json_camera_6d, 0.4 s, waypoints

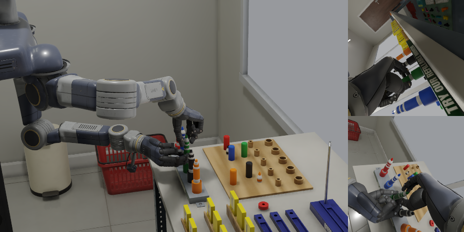R 37 75 1744, 4 92 40, 66 -32 68, 19, tips 15 30 124, 24 64 126, 6 64 125, -10 40 63, -21 39 57. L 36 125 1767, 100 -2 8, -8 -40 91, 12, tips 15 -33 124, 23 -60 125, 6 -61 125, -10 -43 56, -22 -42 51. Base. Camera 905, -4 -91 -41
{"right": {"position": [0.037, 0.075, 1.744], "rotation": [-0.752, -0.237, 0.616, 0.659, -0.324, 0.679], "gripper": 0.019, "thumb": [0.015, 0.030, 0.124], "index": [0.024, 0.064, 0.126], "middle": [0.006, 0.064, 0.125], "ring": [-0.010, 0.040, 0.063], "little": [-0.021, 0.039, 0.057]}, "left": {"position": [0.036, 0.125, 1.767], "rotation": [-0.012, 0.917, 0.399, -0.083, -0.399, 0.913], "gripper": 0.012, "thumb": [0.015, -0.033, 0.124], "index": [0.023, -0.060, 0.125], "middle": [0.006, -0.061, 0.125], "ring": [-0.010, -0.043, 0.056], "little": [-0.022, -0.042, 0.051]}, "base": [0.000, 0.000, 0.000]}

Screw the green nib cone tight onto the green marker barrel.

{"right": {"position": [0.040, 0.075, 1.743], "rotation": [-0.971, -0.063, 0.232, 0.237, -0.406, 0.883], "gripper": 0.019, "thumb": [0.015, 0.030, 0.124], "index": [0.024, 0.064, 0.126], "middle": [0.006, 0.064, 0.125], "ring": [-0.010, 0.040, 0.065], "little": [-0.021, 0.039, 0.059]}, "left": {"position": [0.036, 0.125, 1.767], "rotation": [-0.011, 0.917, 0.399, -0.083, -0.399, 0.913], "gripper": 0.000, "thumb": [0.018, -0.052, 0.118], "index": [0.021, -0.048, 0.121], "middle": [0.006, -0.053, 0.121], "ring": [-0.010, -0.043, 0.056], "little": [-0.021, -0.041, 0.051]}, "base": [0.000, 0.000, 0.000]}
